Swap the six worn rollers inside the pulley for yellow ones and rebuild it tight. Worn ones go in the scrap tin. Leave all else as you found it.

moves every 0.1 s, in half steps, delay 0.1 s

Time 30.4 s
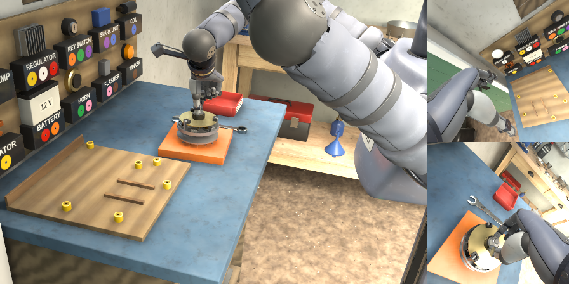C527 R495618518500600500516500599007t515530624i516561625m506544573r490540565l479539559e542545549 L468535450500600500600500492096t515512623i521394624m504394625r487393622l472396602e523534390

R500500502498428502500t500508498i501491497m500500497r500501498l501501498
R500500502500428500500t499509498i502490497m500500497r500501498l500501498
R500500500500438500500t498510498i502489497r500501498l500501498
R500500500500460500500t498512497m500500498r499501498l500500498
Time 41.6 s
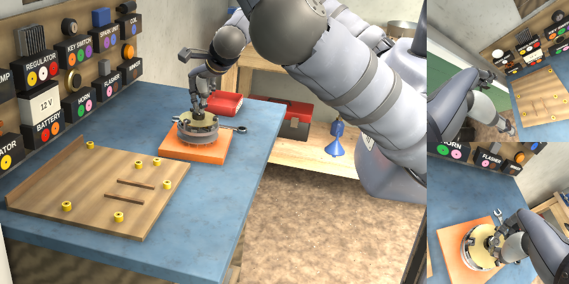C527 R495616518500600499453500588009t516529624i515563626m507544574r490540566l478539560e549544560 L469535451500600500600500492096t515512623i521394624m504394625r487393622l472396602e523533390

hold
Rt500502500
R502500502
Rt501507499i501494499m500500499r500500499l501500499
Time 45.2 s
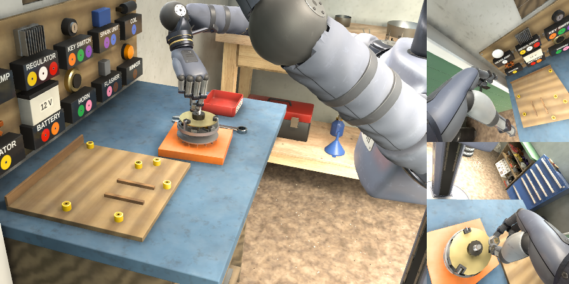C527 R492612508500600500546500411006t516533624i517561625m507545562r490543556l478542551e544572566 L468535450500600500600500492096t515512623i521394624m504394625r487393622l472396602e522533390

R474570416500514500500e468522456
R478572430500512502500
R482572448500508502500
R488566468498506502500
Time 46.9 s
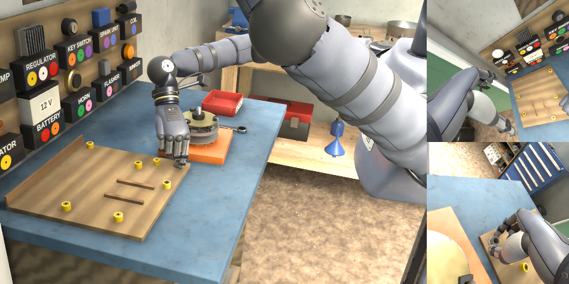C527 R484639486500600500534500406009t516530624i516564625m507545562r490543556l478542551e536584553 L468535450500600500600500492096t515512623i521394624m504394625r487393622l472396602e523533390

R508432518500508500500t500487500i500513500m500499505r500498504l500498504
R512416536500518500500t500487500i499513500m500498507l500499503e528454544
R518412558500528500500m499498508r500499506l500499504
R524418574500536500500m499500506l500500503
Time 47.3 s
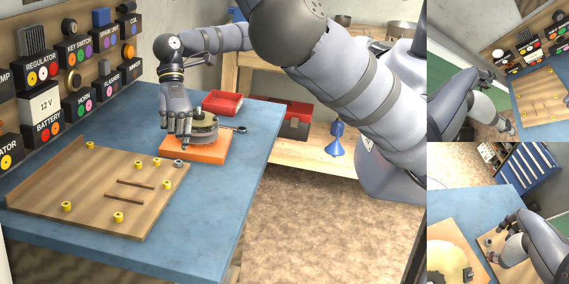C527 R486626490499600500528500404026t515519624i516575625m507544567r490541559l478541554e539577559 L468535450500600500600500492096t515512623i521394624m504394625r487393622l472396602e523534390

R528430584500540500500r500500504l501498504
R530446588500542498500t500499500m500501502r500500502e578472576
R528470582500540498500r500500502l501499503e576480566
R524496570500534498500m500500501
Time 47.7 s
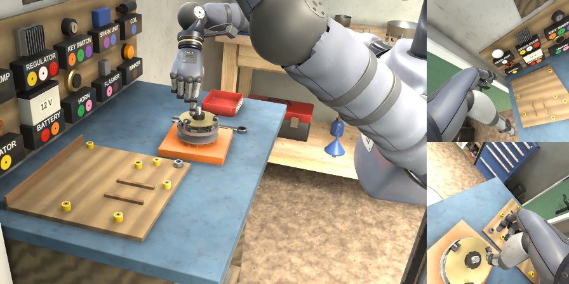C527 R492610509499600500496500400031t515515624i515579625m506544573r490541564l478539558e553570575 L468535450500600500600500492096t515512623i521394624m504394625r487393622l472396602e523534390

R514522546500524500500r500499501
R506532524500512500500
R502524508
hold
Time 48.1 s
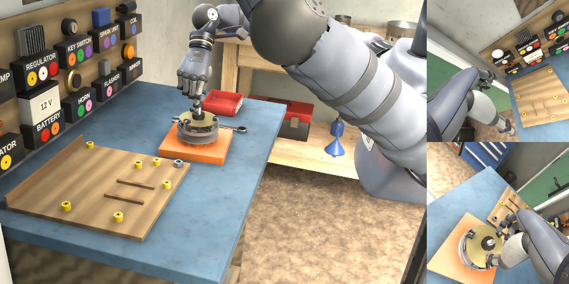C527 R495614518500600500481500402032t515515624i515579625m506544574r490540566l479539560e563571583 L468535450500600500600500492096t515512623i521394624m504394625r487393622l472396602e523533390

R500500498500500500500
hold
R500504500t500504500i500496500
R500520498t500505500
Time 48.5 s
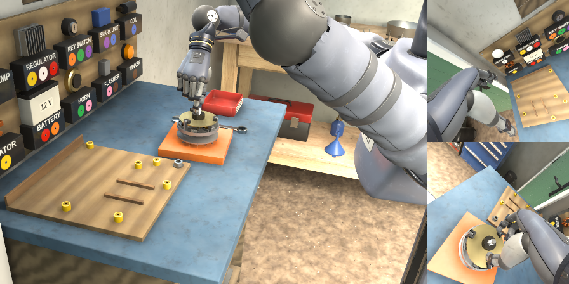C527 R495615518500600500481499402031t515515624i515579625m506544574r490540566l479539560e563571583 L468535450500600500600500492096t515512623i521394624m504394625r487393622l472396602e523533390

R502534496i500495500
R502530496t500504500i500496500
R500516498t500503500i500496500
Rt499503500i499496500
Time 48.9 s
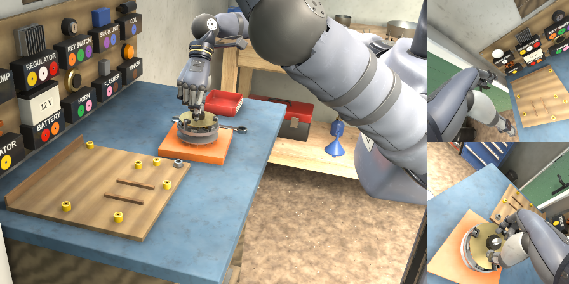C527 R495620517500600500481500402024t516520624i516574625m506544574r490540566l479539560e563574583 L468535450500600500600500492096t515512623i521394624m504394625r487393622l472396602e523533390

Rt499503500i499496500
Rt500503500i500496500
R500500500t500504500i500495500
Rt500504500i500495500
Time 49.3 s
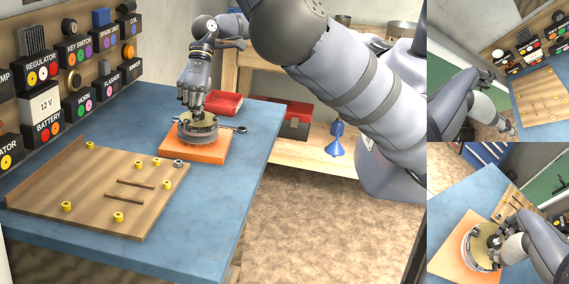C527 R495621517500600500481500402018t515523624i515569625m506544574r490540566l479539560e563574583 L468535450500600500600500492096t515512623i521394624m504394625r487393622l472396602e523533390

Rt500499500i500495500
Rt500502500i500498500
Rt501508498i501493498m500500498r500501499l500500498
Rt501515497i502489497m500500497r500500497l501500497
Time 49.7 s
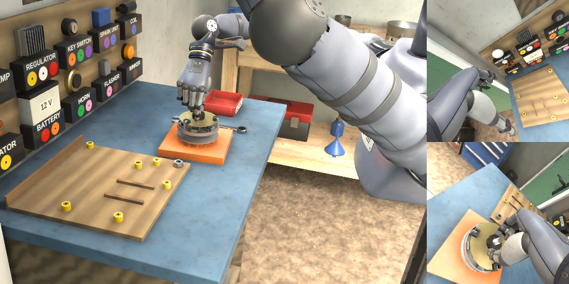C527 R495621517500600500481499402016t515523624i515566626m506544574r490540566l479539560e563574583 L468535450500600500600500492096t515512623i521394624m504394625r487393622l472396602e523533390

R500498500t501515496i502487496m500500497
R500484500t501515497i502486496m500500497r500500497l501501497
R500468500m500500497r500500497
R500454498m500500497r500500497l500500498e498476496
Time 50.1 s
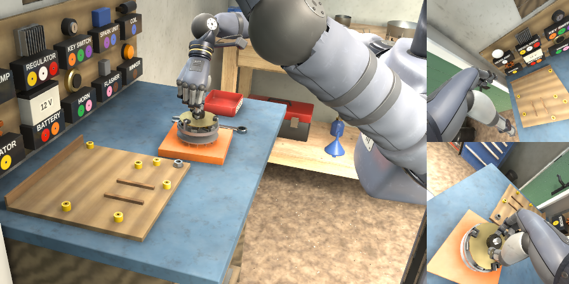C527 R495620517500600499481499402014t515526624i516565625m506544570r490540563l479539556e563574583 L468535450500600500600500492096t515512623i521394624m504394625r487393622l472396602e523533390

R500450498m500500497r500500497l500500498e496472494
R490458492500506500500
R478474484500514498500m500500497r500501497l500501498
R456492470500524498500
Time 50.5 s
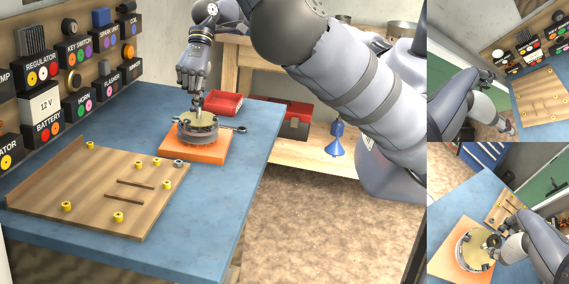C527 R494610516500600499478499402014t515526624i516565625m506544567r490540559l479540554e563569582 L468535450500600500600500492096t515512623i521394624m504394625r487393622l472396602e523533390

R438508458500534500500m500500497l500501498
R422520448502544500500m500501498r499501499
R414528442502550502500e446482448
R410532438500552502500e444482440
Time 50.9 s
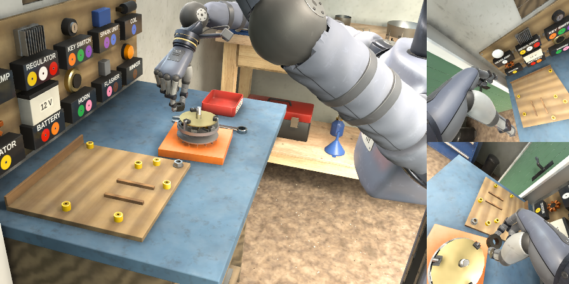C527 R479612507501600500453501412014t515526624i516565625m506545563r490541557l478541551e555567576 L468535450500600500600500492096t515512623i521394624m504394625r487393622l472396602e523533390

R410536440500554502500r500502499l500501499e444482432
R410542440500554502500
R410544440500552502500
R412546440500550502500
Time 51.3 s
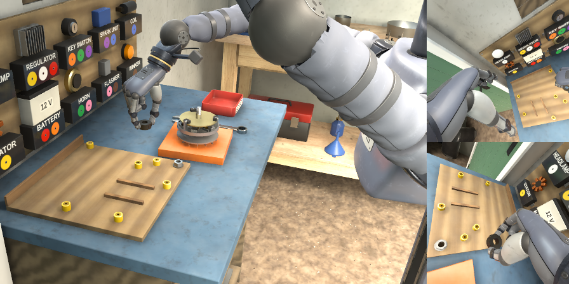C527 R460620494501600500423501436014t515526624i516565625m506545563r490543556l478542551e542563561 L468535450500600500600500492096t515512623i521394624m504394625r487393622l472396602e523533390

R414548442500550502500
R420548446502546502500e456514390
R430546452502542502500e462522390
R442542462500534502500e474530406
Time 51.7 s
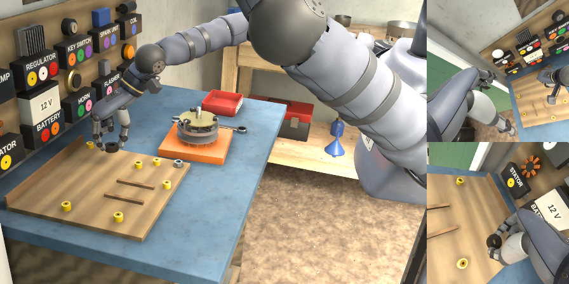C527 R443630482501600500406501466014t515526624i516565625m506545563r490543556l478542550e531566539 L468535450500600500600500492096t515512623i521394624m504394625r487393622l472396602e523533390

R456540472500526502500e480538422
R470532482500518502500e490534446
R484526490502510502500e494530468
R494514496502504502500e498516488
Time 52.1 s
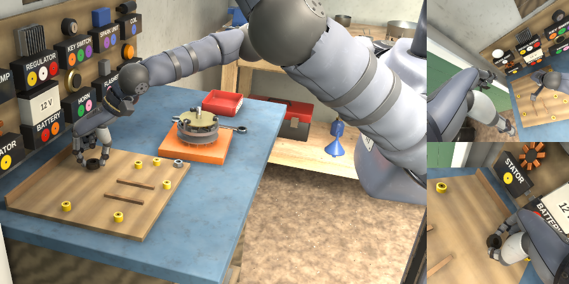C527 R434638477501600499401501483014t515526624i516565625m506545563r490543556l478542550e526573522 L468535450500600500600500492096t515512623i521394624m504394625r487393622l472396602e523533390

Re500504498
hold
hold
Rt501511497i501489497
R500500500500498500500t500504499i500496499
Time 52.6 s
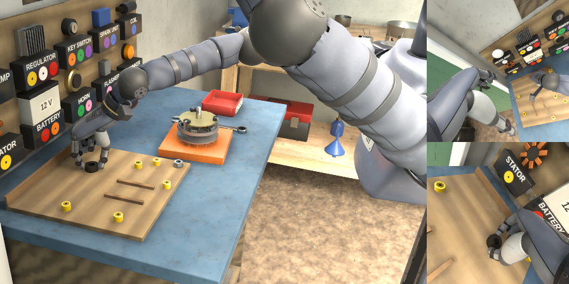C527 R434639476500600500401500484014t515526624i515565625m506545563r490543556l478542550e526575520 L468535450500600500600500492096t515512623i521394624m504394625r487393622l472396602e523534390

Rt500499500i500501500e500508504
R500496502500502500500t500498500i500502500
R506480504498502500500t500497500i500503500
R514460508t500496500i500504500
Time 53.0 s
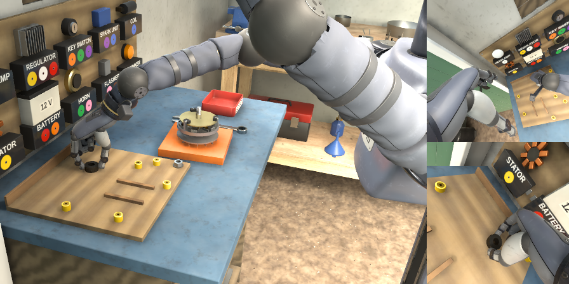C527 R434639476500600500401500484017t515524624i515567626m506545563r490543556l478542550e526576521 L468535450500600500600500492096t515512623i521394624m504394625r487393622l472396602e523533390

R538442524496500500500t500494500i500509500m500499505r500498504l500498504
R562436538494498498500m500498507r500499503l500499503
R582438550492498498500m500499507r500498506l501498505
R594444554490496498500m500500506r500499504l501499503
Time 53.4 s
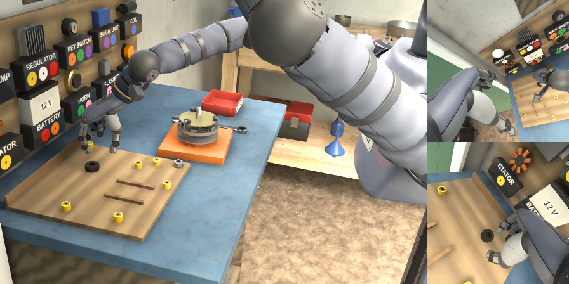C527 R439630480500600498401500484025t515519624i515574626m506544566r490542558l478541553e529566534 L468535450500600500600500492096t515512623i521394624m504394625r487393622l472396602e522533390

R600452558488496498500r500500504
R600456558488496496500r500500502l500500502
R602462560488496496500m500500501r500500502e578474600
R604466560490496496500m500500501r500500502l500500502
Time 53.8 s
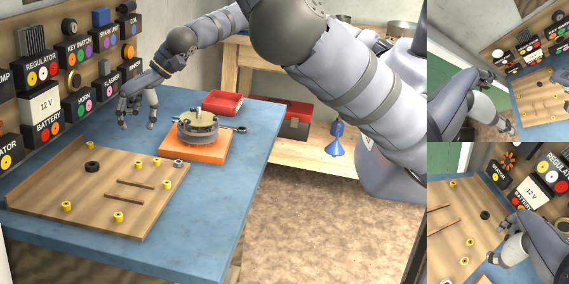C527 R461617492501599490402499481028t515517624i515577625m506543573r490541563l478539557e542557558 L468535450500600500600500492096t515512623i521394624m504394625r487393622l472396602e522533390

R606472560490496496500r500500502
R606476560488496496500r500499501l501500501
R600482560488496496500r500499501l501500501e600514578
R592492554490496496500e594518564
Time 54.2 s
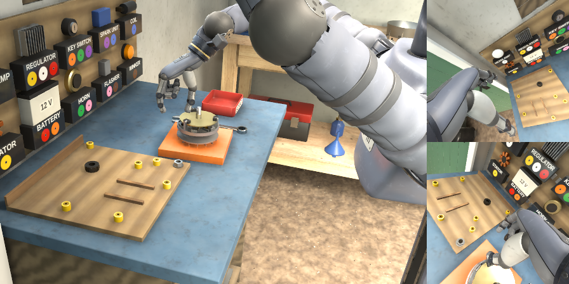C527 R481612503502599483402498479028t515517624i515577625m506543574r490541565l478539559e561556578 L468535450500600500600500492096t515512623i521394624m504394625r487393622l472396602e523533390

R570506540492498496500
R546514526
R522514512498498498500
hold
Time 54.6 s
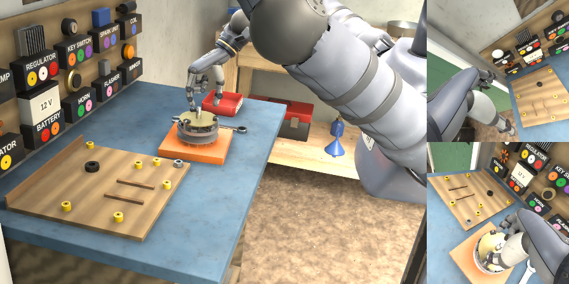C527 R498611513503597476402498478028t515517624i515577625m506543574r490540566l479539559e577560588 L469535450500600500600500492096t515512623i521394624m504394625r487393622l472396602e522533390

hold
R500498500
hold
Rt500494501i500508500m500501505r500500501
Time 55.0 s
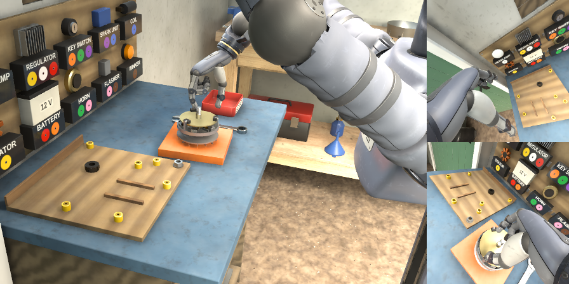C527 R500612514504597476403498477028t515517624i515577625m506543574r490540566l479539559e578561589 L468535450500600500600500492096t515512623i521394624m504394625r487393622l472396602e522533390

Rt499477500i501527496m498512524r499500512l500499507
Rt499461492i504537490m497546539r497523540l499505528
Rt500460486i506540483m498577528r496566544l494539544
Rt499471484m500572506r498581523l491579521
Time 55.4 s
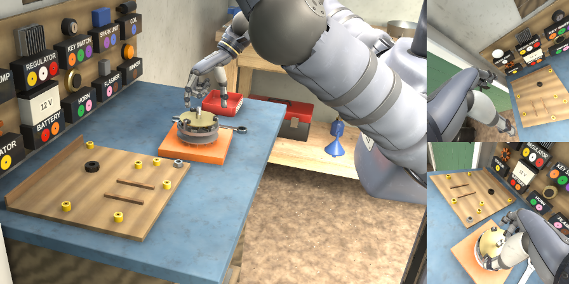C527 R500612514504597476403498477072t514494624i516603622m504558602r489542585l479538571e578561589 L468535450500600500600500492096t515512623i521394624m504394625r487393622l472396602e522533390

Ri502514491r500564497l491573496
Rt501494494l496543479
Rt501497496r501511494l500514488
R500504500t501503502i500496504m500496504r500498502l502501499
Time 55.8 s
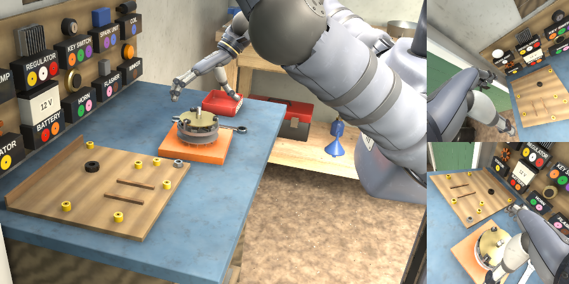C527 R500612514504597476403498477096t514465608i521629607m504630609r487627607l469619590e578561589 L468535450500600500600500492096t515512623i521394624m504394625r487393622l472396602e522533390

R502518502500498500500t500504504i500495504
R502536502500496500500i500495504m500495504
R500546502t500502500m500499500r500499501
R500548502t500507504i500495503m500497501
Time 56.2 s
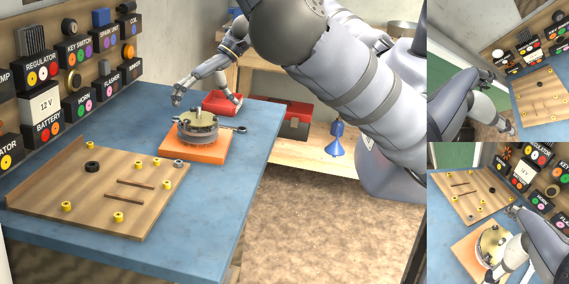C527 R500615514505597476403498476096t515468611i521625611m504626613r487625609l471620589e578563589 L468535450500600500600500492096t515512623i521394624m504394625r487393622l472396602e522533390

R500538500t500501501i501500500m500500501
R500526500t500504502i500497501m500498501
R500514500t501510505i500494503m500496502
Rt500498499i500501499m500499500
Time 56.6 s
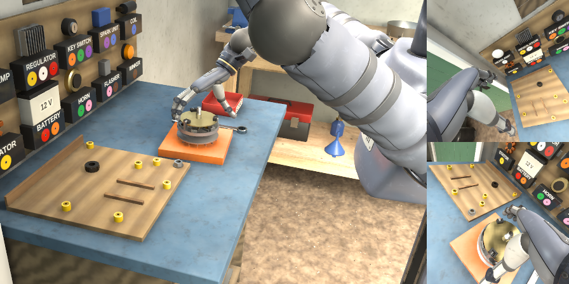C527 R500623514505597476403499475096t515471613i521622613m504624613r487625609l471620589e577566589 L468535450500600500600500492096t515512623i521394624m504394625r487393622l472396602e522533390

Rt500500501i500501500m500499500
Rt500493497i500505498m500503499
Rt492498499m500495505r499496505
Rt489507504m500495505
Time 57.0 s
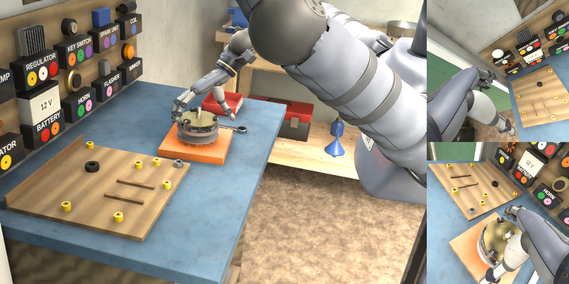C527 R500624514505597476403498475096t515473614i521621613m504622614r487625609l471620589e577566589 L468535450500600500600500492096t515512623i521394624m504394625r487393622l472396602e522533390

Rt491518508m500495505r499495505
Rt492518507m500495505r500494505
Rt494523506m500495505r501493505
Rt498532506r501492504
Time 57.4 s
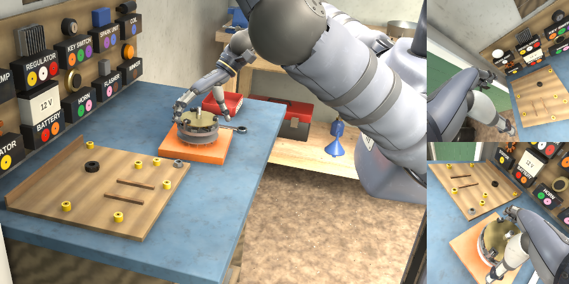C527 R500624514505597476403498475096t503486620i521624612m504618620r486619616l471620589e577566589 L468535450500600500600500492096t515512623i521394624m504394625r487393622l472396602e522533390

Rt501530504m500493504r501493503
Rt503527502m500492504r501490504
Rt500530500m500491504r501487505
Rt497529499m500487504r501486505
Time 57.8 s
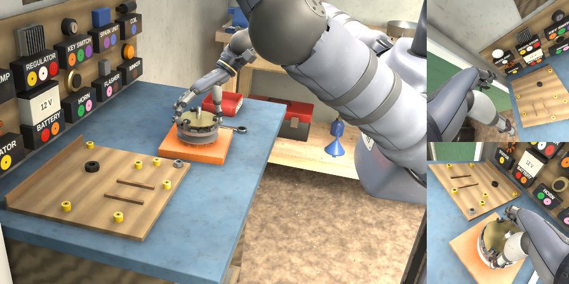C527 R500624514505597476403498475096t502507625i521624612m504617624r487616618l471620589e577566589 L468535450500600500600500492096t515512623i521394624m504394625r487393622l472396602e522533390

Rm500485504
Rr502486505
Rt499528500
Rt500528500m499485504
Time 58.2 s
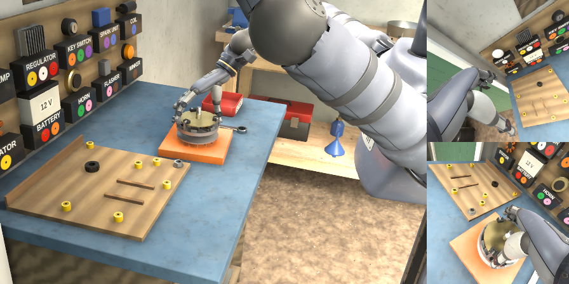C527 R500624514504597476403498475096t500507625i521624612m504617624r486617618l471620589e577566589 L468535450500600500600500492096t515512623i521394624m504394625r487393622l472396602e522533390

R500498500
R500496500
R500490500e502486498
R500482500e502486498
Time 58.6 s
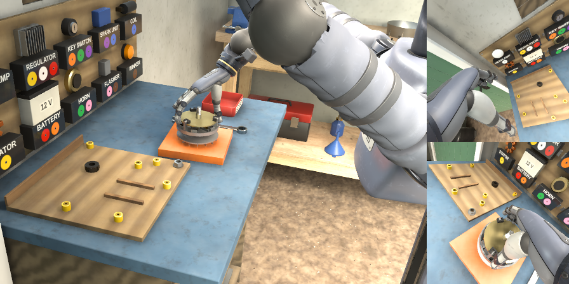C527 R500624514505597476403499475096t500507625i521624612m504617624r486617618l471620589e577566589 L468535450500600500600500492096t515512623i521394624m504394625r487393622l472396602e522533390

R500476500
R500474500
R506470500t501511499m501500498r502490503
R508464500m502505496r501491503
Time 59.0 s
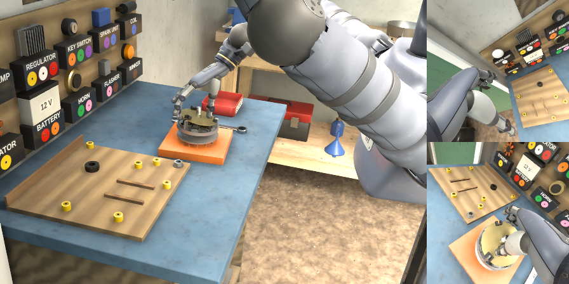C527 R499619514505597476403499475069t499533625i521624612m503610627r487610621l471620589e577563589 L468535450500600500600500492096t515512623i521394624m504394625r487393622l472396602e522533390

R504464496m502505496
R500476494m501502498
Rm499498501
Rm499497502
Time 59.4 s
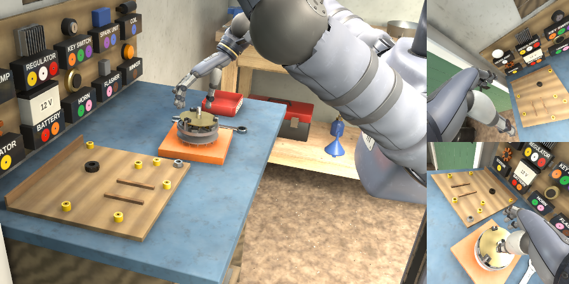C527 R500613514505597476403498475066t499538624i521624612m505615622r488602624l471620589e578561589 L469535450500600500600500492096t515512623i521394624m504394625r487393622l472396602e522533390

hold
hold
Rt507485502i500475511m499479501r500486498l501483514
Rt514461501i500472513m499484501r500494498l501477518
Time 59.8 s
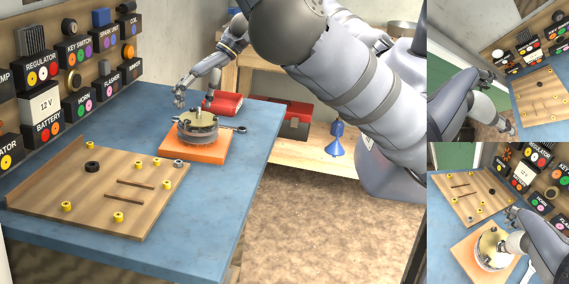C527 R499613514505597476403499475064t499538624i521624612m505612624r488602624l471620589e578561589 L468535450500600500600500492096t515512623i521394624m504394625r487393622l472396602e522533390

Rt512463501i500489508m500498500r500507498l501487510
Rt509463495i500508499m500515498r500515498l501504497
Rt504473491i500517491m500522491r500522492l500515489
Rt504472487i500521485m500525485r500526485l498520482
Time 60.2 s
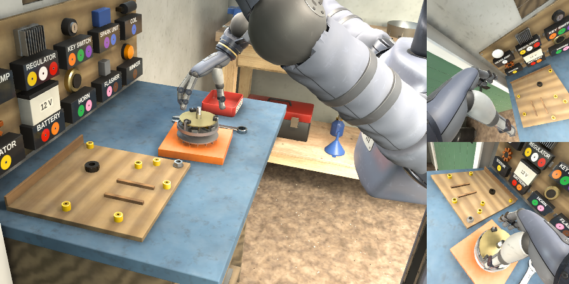C527 R499613514505597476403498475094t513497625i521608623m504604625r488603622l472604602e578561589 L468535450500600500600500492096t515512623i521394624m504394625r487393622l472396602e522533390

Rt499476484m500516488r500519487
Rt499485489i500508493l498508491
Ri500504496m500504496r500505495
Rt500498497
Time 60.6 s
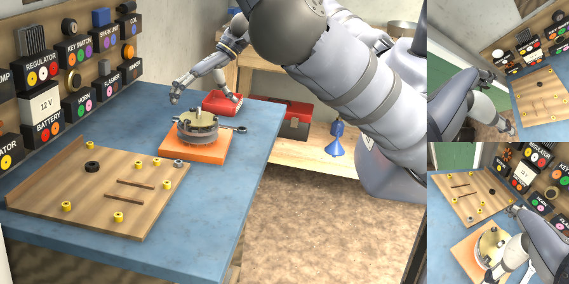C527 R499613514505597476403498475096t515466609i521627609m504627611r488628607l470624585e578561589 L468535450500600500600500492096t515512623i521394624m504394625r487393622l472396602e522533390

R502504500t500504504i500496504m500496504r500496504l501497504
R504516502500498500500t500504503i500497502m500499501r500495505l501496505
R506530504500496500500t501500500i500498501m500499501r500498502l501499502
R504540504t500502502i500498501m500499500r500499501l501498502
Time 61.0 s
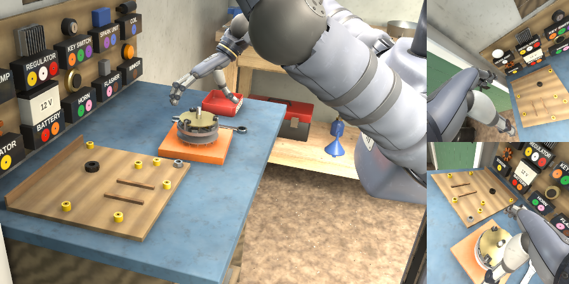C527 R499614514505597476403498475096t515467610i521626611m504627611r488626609l470622587e578562589 L468535450500600500600500492096t515512623i521394624m504394625r487393622l472396602e522533390

R502544502500498500500t500509505i500493504m500496502
R500536500t499502502i500498502m500497503
R500524500t500504503i500499501m500499501
R500510500t500495497i500503499
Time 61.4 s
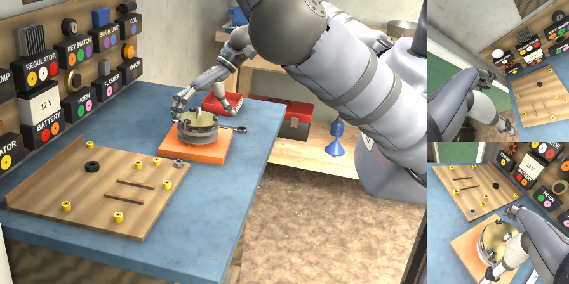C527 R500623514505597476404499473096t515472613i521621613m504624613r488626609l471618591e577566589 L468535450500600500600500492096t515512623i521394624m504394625r487393622l472396602e522533390

Rt500496497
Rt500498499i500501500m500500501
R500500500
Rt489504503m500496505r499496505
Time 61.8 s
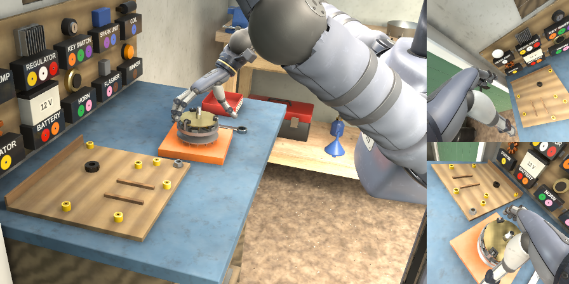C527 R500624514505597476404499473096t515469612i521624612m504625613r488625610l471618591e577566589 L468535450500600500600500492096t515512623i521394624m504394625r487393622l472396602e522533390

Rt489512507m500495505
Rt490522510m500495505r499495505
Rt491519506m500495505r500492505
Rt496526506m500495505r500491505
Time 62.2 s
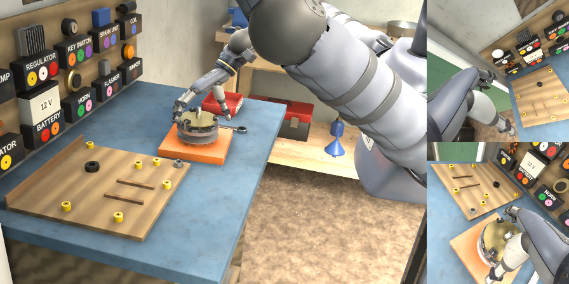C527 R500624514505597476404499473096t503486621i521624612m504620619r487621615l471618591e577566589 L468535450500600500600500492096t515512623i521394624m504394625r487393622l472396602e522533390

Rt500533505m500493505r500492504
Rt503530504m500493504r500491504
Rt502529501m500490504r501490504
Rt499531499m501487504
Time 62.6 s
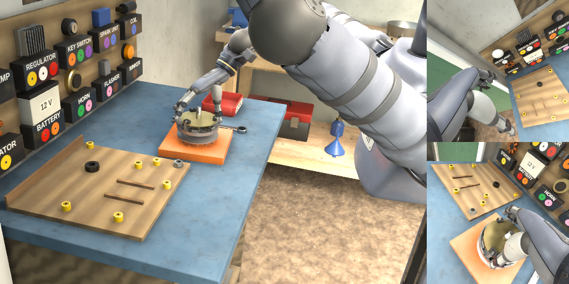C527 R500624514505597476404498473096t501507625i521624612m504617623r486617618l471619591e577566589 L468535450500600500600500492096t515512623i521394624m504394625r487393622l472396602e522533390

Rt497533498m501485504r503487505
Rr503486505
Rr502485505
Rt501532499
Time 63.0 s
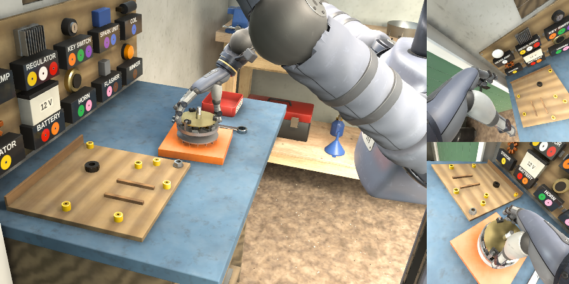C527 R500624514505597476404499473096t498508625i521624612m505617624r487618618l471619591e577566589 L468535450500600500600500492096t515512623i521394624m504394625r487393622l472396602e522533390

Rt502532499m498485503
hold
R498500500
R498496500
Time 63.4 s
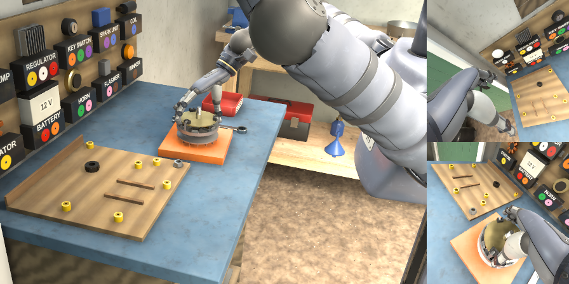C527 R500624514505597476404499473096t500509625i521624612m504618624r487618618l471619590e577566589 L468535450500600500600500492096t515512623i521394624m504394625r487393622l472396602e522533390

R498492498
R498488498
R498484500
R498480500
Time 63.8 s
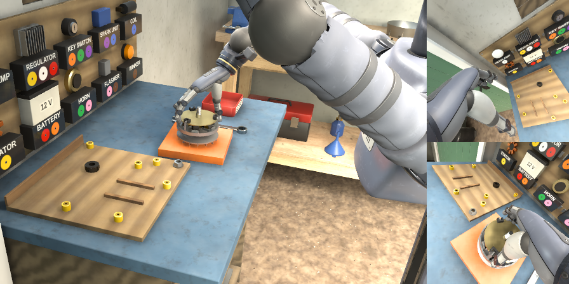C527 R500623514506597476404499473096t500509625i521624612m503618623r486618618l471619590e577566589 L468535450500600500600500492096t515512623i521394624m504394625r487393622l472396602e522533390

R498476498
R498472498
R498468500e504482498
R498466498
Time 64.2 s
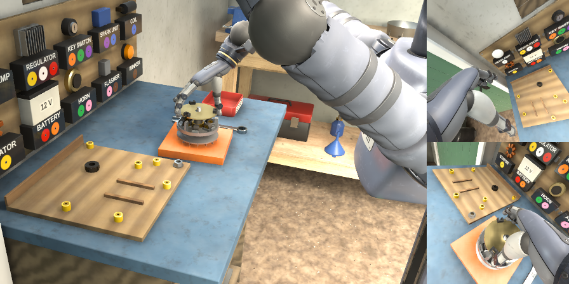C527 R500618514505597476404499473096t500510625i521624612m503618623r486618618l471619590e578565589 L468535450500600500600500492096t515512623i521394624m504394625r487393622l472396602e522533390

R494464496
R484468490
R462474474
R440484458
